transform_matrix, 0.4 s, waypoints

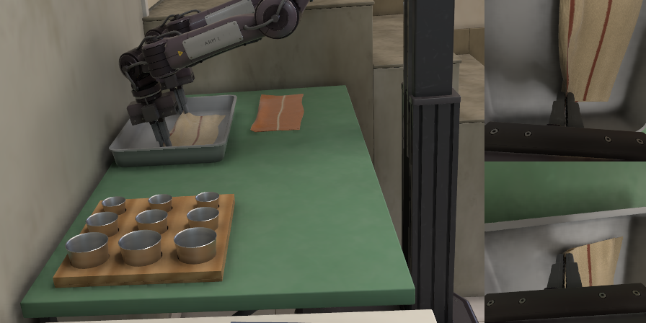R 538 -178 34, -20 0 -98, -98 0 20, 2. L 539 121 35, -20 0 -98, -98 0 20, 2. Base. Camera 226 1612 556, 8 -93 -36, -100 -6 -8
right matrix: 0.000 -0.980 -0.198 0.538 -1.000 0.000 -0.002 -0.178 0.002 0.198 -0.980 0.034; gripper: 0.002
left matrix: -0.002 -0.980 -0.199 0.539 -1.000 0.003 -0.001 0.121 0.001 0.199 -0.980 0.035; gripper: 0.002
base: 0.000 0.000 0.000

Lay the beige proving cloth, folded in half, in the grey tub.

right matrix: 0.000 -0.978 -0.209 0.540 -1.000 0.000 0.000 -0.178 0.000 0.209 -0.978 0.032; gripper: 0.005
left matrix: -0.003 -0.977 -0.212 0.542 -1.000 0.002 0.002 0.121 -0.002 0.212 -0.977 0.031; gripper: 0.004
